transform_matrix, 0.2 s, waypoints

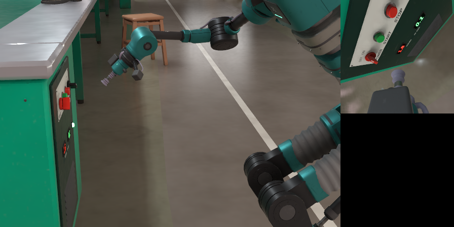R 597 -321 637, 72 -1 -69, -51 -68 -52, 40. Camera 505 1368 1045, -7 -95 -29, -100 7 -2
matrix: 0.471 -0.510 0.720 0.597 -0.729 -0.685 -0.009 -0.321 0.497 -0.521 -0.694 0.637; gripper: 0.040

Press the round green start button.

done
